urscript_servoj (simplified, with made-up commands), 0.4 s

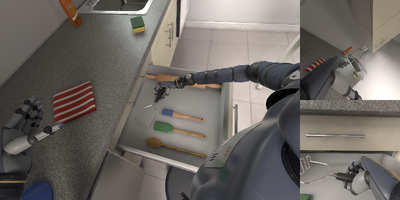R joints 30 42 -61 78 -52 15 139, 553 -128 80, 4 67 -74, 93 24 27, 21, tips 17 24 124, 22 60 125, 3 61 125, -13 62 121, -27 65 109. L joints 23 22 37 125 86 -83 65, 456 277 565, 20 -98 1, -98 -20 -4, 96, tips 15 12 123, 21 -106 124, 4 -106 125, -13 -107 122, -28 -104 102. Torso joints 742. Camera 150 148 839, 47 -24 -85, -64 -76 -13
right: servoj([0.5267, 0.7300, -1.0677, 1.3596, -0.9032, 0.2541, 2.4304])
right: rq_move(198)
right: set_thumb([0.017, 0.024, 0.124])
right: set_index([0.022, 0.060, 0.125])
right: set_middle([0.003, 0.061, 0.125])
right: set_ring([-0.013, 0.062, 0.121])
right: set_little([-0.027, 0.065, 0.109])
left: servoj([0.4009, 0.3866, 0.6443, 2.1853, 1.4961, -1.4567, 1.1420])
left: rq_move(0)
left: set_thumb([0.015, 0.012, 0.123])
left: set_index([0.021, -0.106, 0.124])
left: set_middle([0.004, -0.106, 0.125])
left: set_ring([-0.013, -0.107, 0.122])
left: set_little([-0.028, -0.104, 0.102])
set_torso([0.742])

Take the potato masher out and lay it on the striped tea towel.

right: servoj([0.5003, 0.8858, -1.0924, 1.5516, -0.8845, 0.2018, 2.4778])
right: rq_move(238)
right: set_thumb([0.019, 0.060, 0.110])
right: set_index([0.020, 0.041, 0.117])
right: set_middle([0.004, 0.050, 0.120])
right: set_ring([-0.013, 0.060, 0.120])
left: servoj([0.4010, 0.3868, 0.6438, 2.1845, 1.4951, -1.4566, 1.1417])
